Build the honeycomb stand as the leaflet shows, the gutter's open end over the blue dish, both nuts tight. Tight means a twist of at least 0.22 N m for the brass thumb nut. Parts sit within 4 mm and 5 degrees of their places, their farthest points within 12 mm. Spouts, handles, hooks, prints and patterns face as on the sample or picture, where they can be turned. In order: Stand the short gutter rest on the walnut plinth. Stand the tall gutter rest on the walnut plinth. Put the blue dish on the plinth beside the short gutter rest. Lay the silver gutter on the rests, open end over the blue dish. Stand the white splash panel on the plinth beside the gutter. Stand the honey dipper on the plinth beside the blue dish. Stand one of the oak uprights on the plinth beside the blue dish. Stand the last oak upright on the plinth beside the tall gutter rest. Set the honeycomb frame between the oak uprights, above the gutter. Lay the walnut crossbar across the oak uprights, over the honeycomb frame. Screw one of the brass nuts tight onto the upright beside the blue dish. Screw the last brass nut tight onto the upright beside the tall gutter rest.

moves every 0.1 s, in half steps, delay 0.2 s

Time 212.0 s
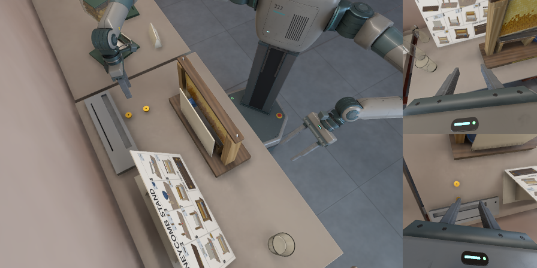C565 R421736412509599486524484404054e437670505 L587738344438572469460505591066e713675371

R457630511510454511500
R457628511510454511500
R461618510510458511500
R465604510508462510500
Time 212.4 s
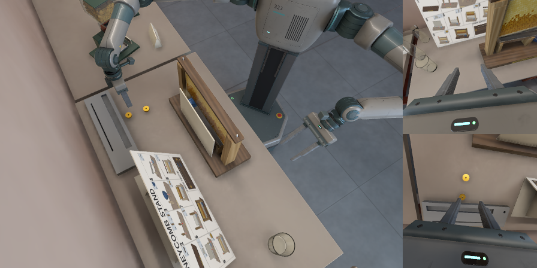C565 R413760414505600494552492415054e438678497 L587737344438572469460505591066e713675371

R475578509507470508500
R484554508504480505500
R492530503503488503500
R497512503
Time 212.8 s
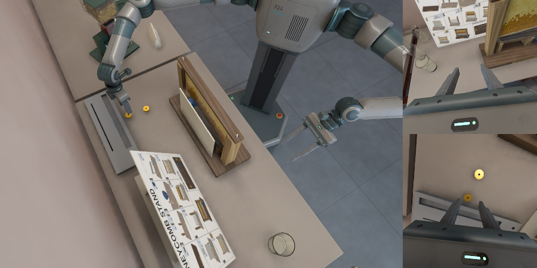C565 R408775415501600499567499426054e439683492 L587737343438572469460505591066e713675371

hold
hold
hold
hold
